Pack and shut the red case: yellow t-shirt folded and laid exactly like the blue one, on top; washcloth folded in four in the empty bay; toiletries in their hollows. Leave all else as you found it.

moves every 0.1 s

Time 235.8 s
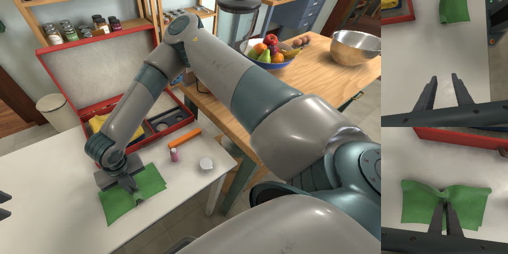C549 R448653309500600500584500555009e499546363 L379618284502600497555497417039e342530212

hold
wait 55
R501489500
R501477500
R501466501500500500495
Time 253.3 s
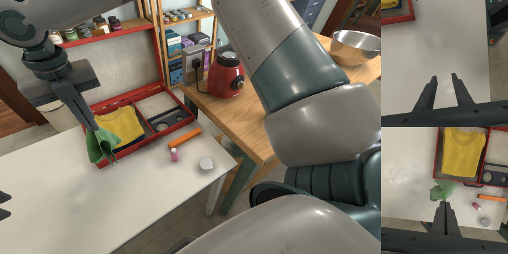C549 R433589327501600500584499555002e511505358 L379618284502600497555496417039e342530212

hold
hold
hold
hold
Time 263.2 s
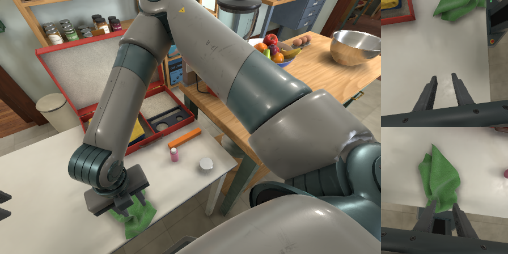C549 R458634290500600500583500555043e491526356 L379618284502600497555496417039e342530212

R498470550
R497472554
R498479542
R499488525
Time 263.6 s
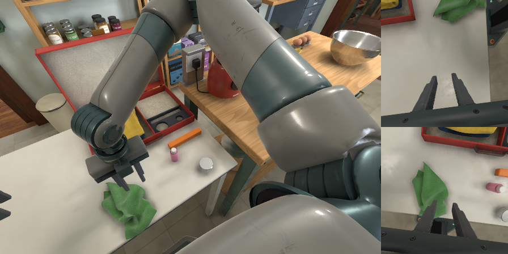C549 R457626306500600500584500555040e506518361 L379617284502600497555497417039e342530212

R500495510
hold
hold
hold
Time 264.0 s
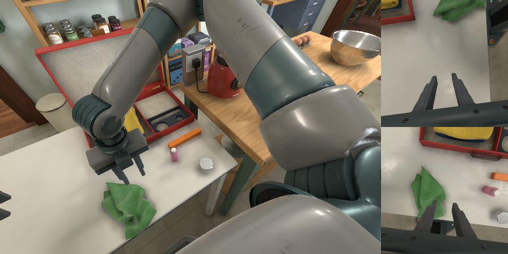C549 R456625308500600500583500555040e508517362 L379618284502600497555497417039e342530212

hold
hold
R490506501
R478512503
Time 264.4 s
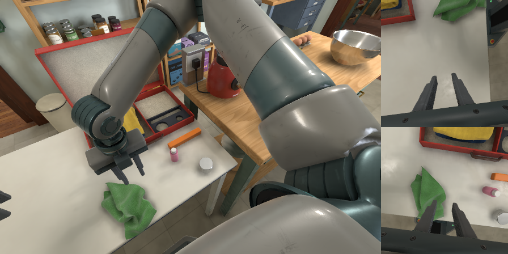C549 R455626309500600500583500555040e507517362 L379617284502600497555497417039e342530212

R469517504
R465519505
R465520505e475518493
R464520506500500501497
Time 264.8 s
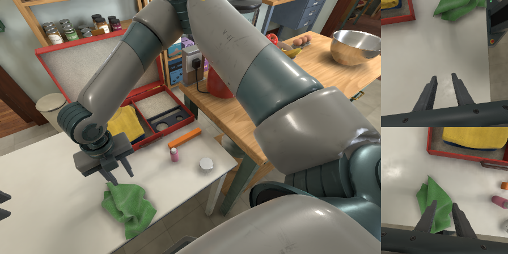C549 R444632310501600500583499555039e500523360 L379618284502600497555496417039e342530212

R465520506500500501497
R464520506
R464520506
R466518505
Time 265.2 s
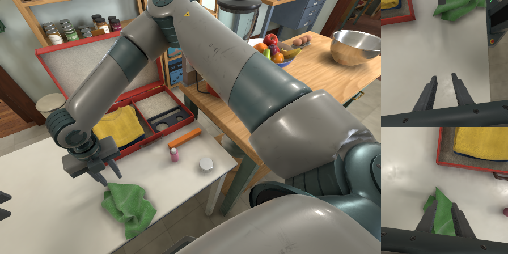C549 R432639312501600500584499555037e493530358 L379618284502600497555497417039e342530212

R476513504
R487507502
hold
hold
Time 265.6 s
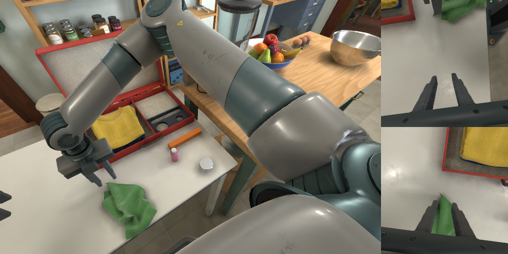C549 R428641313501600500583500555037e489534356 L379618284502600497555497417039e342530212

hold
hold
R501512500
R501523501
R501530502e493520498
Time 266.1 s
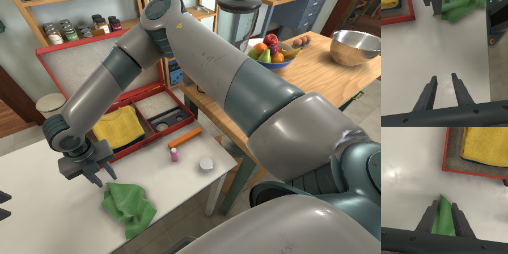C549 R427644313500600500584500555037e488536356 L379618284502600497555497417039e342530212

R500528502e495519499
R501521501
R501515500
R501510499
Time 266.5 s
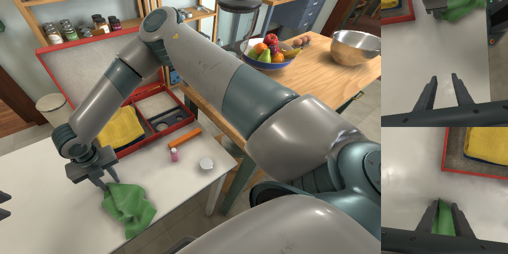C549 R427651314500600500584500555037e487540355 L379618284502600497555496417039e342530212

R502507499
hold
R502502500
R501502500500500500494
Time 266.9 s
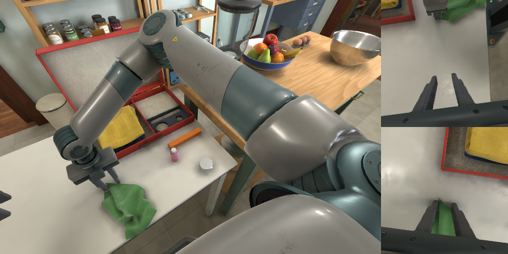C549 R427653314500600500584500555037e486542356 L379618284502600497555497417039e342530212

hold
hold
hold
R501502500500500501493
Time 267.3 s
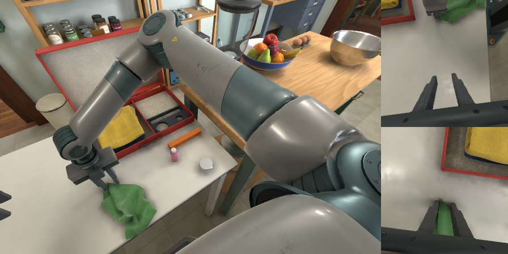C549 R427653314501600500584499555025e486542355 L379618284502600497555497417039e342530212

hold
hold
hold
R502502499500500500494
hold
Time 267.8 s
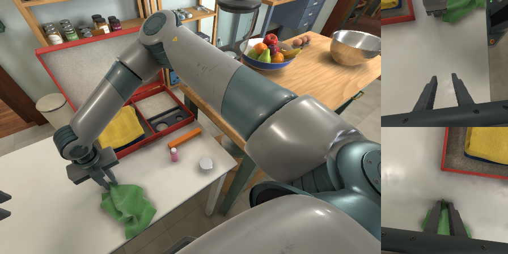C549 R427653314501600500584499555019e486542356 L379618284502600497555497417039e342530212

hold
hold
R501502499500500501494
hold
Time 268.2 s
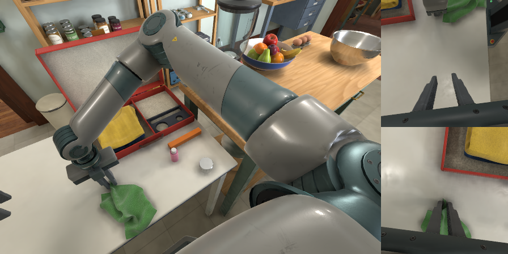C549 R427653314501600500584499555013e486542355 L379618284502600497555497417039e342530212

hold
hold
R502502500500500500495
hold
hold
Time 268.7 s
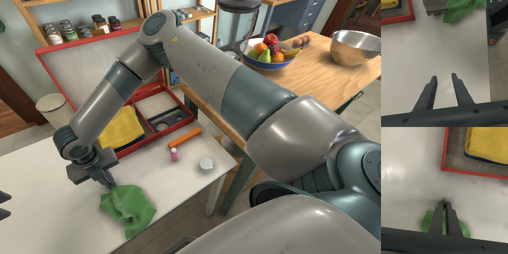C549 R427653314501600500584499555007e486542356 L379618284502600497555497417039e342530212

hold
R502502500500500501495
hold
hold
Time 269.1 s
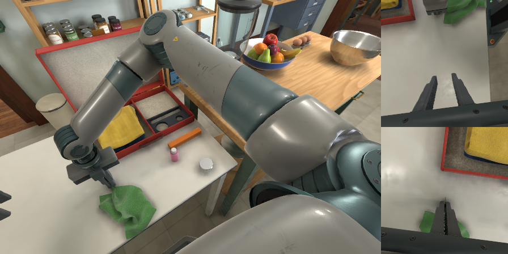C549 R427653314500600500584500555003e487542356 L379618284502600497555497417039e342530212

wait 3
R501501499
R501499499
R501496499
R502491500
R502490500
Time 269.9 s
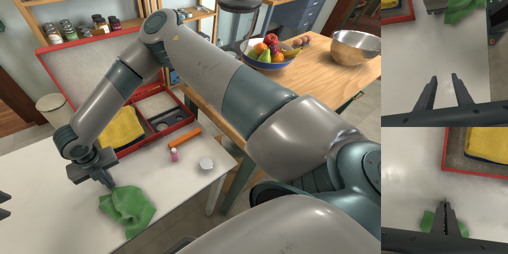C549 R427652314500600500584500555003e487541356 L379618284502600497555496417039e342530212

R502491500
hold
hold
hold
hold
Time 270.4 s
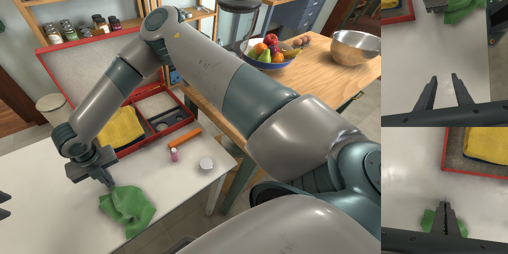C549 R427651314500600500584500555003e487540356 L379617284502600497555497417039e342530212

R506488504500501500500 L502500499501493500500
R512478508500503500500 L503501499501486501500e500498500
R517470512500504500500 L505502500502480501500
R520470513500505500500 L507503500502478502500
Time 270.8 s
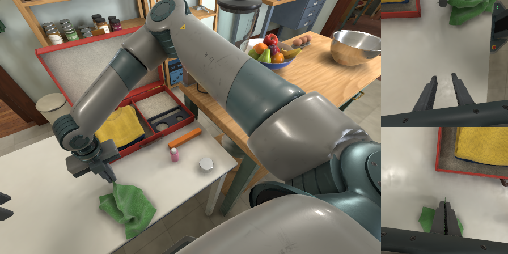C549 R430646316500600500585500553003e491536358 L380618284502600498564498423039e342529211

R521475515500505499500e522481510 L508505501502477502500
R521482515500506499500e521484509 L509506501501477501500
R522489515500507499500 L510507502501476501500
R523494516500508500500 L512507503500476500500
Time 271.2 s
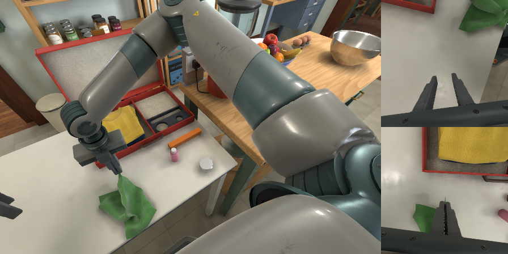C549 R437639321500600500588500547003e498530361 L382620285500600500583500445039e342530213

R525497517500509500500 L515508504500476500500
R526499518500509500500 L518509506500476500500
R527501518500510500500 L521510507500476500500e503501523
R528501519500510500500 L523512509500476500500
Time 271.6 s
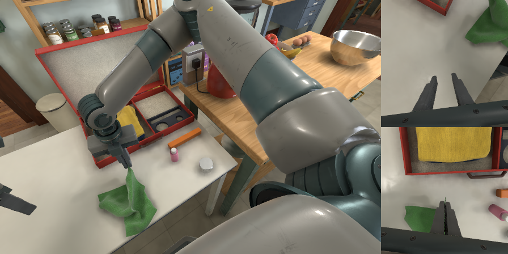C549 R445639327500600500593500537003e506529365 L387624286500600500595500468039e342531218

R529502519500510500500 L526513510500476500500
R529503520500509500500e528500510 L529514511500475500500
R530505521501509500500e529501510 L532515513500475500500
R529505520500509500500e529501509 L533516514500475500500
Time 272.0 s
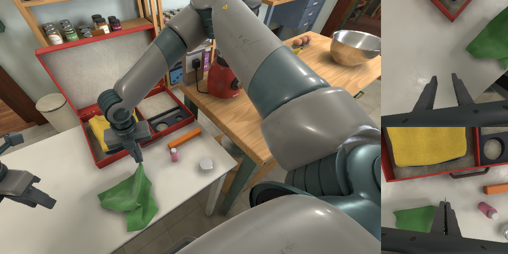C549 R453640333500600500596500528003e516529368 L396629290500600500600500495039e344532228

R522504514500507500500 L535517515500476500500
R514502508 L535517515501477500500
L527512511501483500500
hold
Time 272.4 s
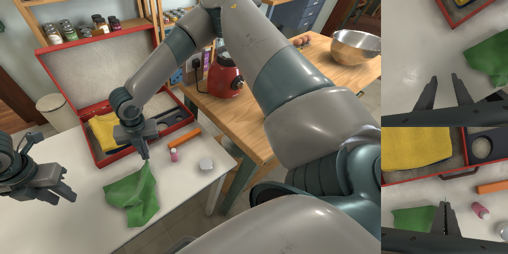C550 R458641336500600500597500523003e521529369 L405634294499600500598500518039e347535240

hold
hold
hold
hold
R502499501 L514501511500506500500
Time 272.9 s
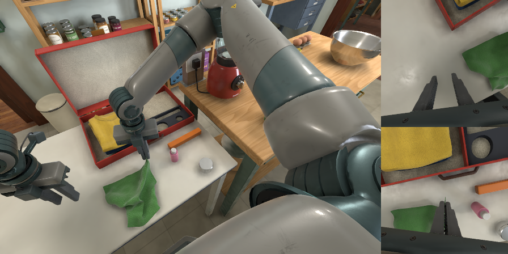C550 R458641336500600500597500523003e522529370 L406634295500600500598500520039e348536241

R504499502 L526503521500511500497e516501536
R506499504 L534507528500516500500e522503547
R508500505 L535511529500518500500
R508500504 L532516526500518500500
